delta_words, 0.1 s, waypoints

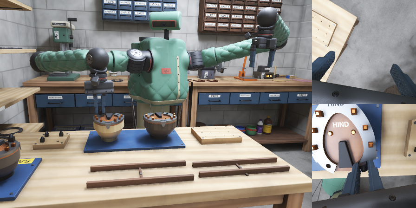R -227 249 890, 0 100 0, -94 1 -33, 16. L 496 57 1061, 0 100 0, 90 0 43, 110. Base. Camera 1198, 1 24 97, 100 -2 0

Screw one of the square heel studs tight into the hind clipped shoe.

R up 1 cw 40 close 1 L right 0 tipaway 0 B500500500
